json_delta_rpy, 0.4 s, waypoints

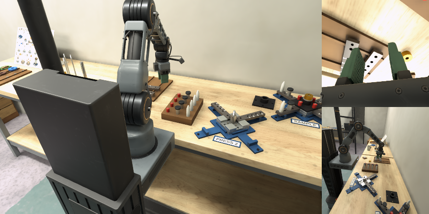R 504 102 971, -1 0 -100, -74 -67 1, 42. Base. Camera -430 -374 1465, 74 40 -54, 45 -89 -5

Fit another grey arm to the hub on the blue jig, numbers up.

{"arm": {"position": {"x": 22.2, "y": 96.4, "z": -38.1}, "rotation": {"roll": 0.2, "pitch": -0.3, "yaw": -27.6}}, "base": {"forward": 0.1, "left": 0.0, "turn_left": 0.0}}
